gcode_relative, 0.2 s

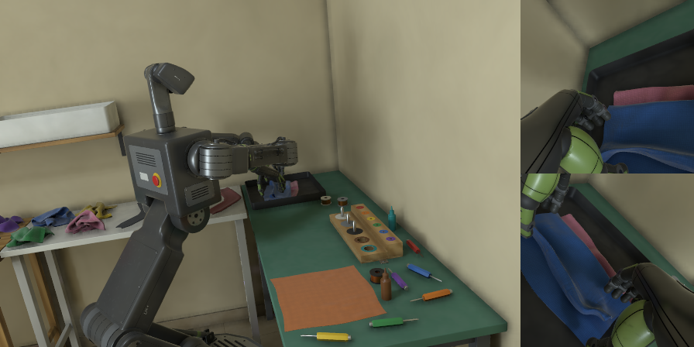R 512 77 52, 4 3 -100, 92 -39 3, 65, tips 15 7 124, 21 87 125, 4 86 125, -12 87 121, -26 85 110. L 649 192 57, -1 -6 -100, -97 23 -1, 62, tips 15 -8 124, 21 -85 125, 4 -85 125, -13 -86 122, -27 -88 109. Base. Camera -682 -1226 663, 63 72 -29, 72 -68 -12

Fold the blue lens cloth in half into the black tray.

T1 G91 G1 X-0.1 Y0.8 Z13.4 A0.0 B0.0 C0.0 S64.6
T2 G91 G1 X0.1 Y0.1 Z13.6 A0.0 B0.0 C0.0 S62.3
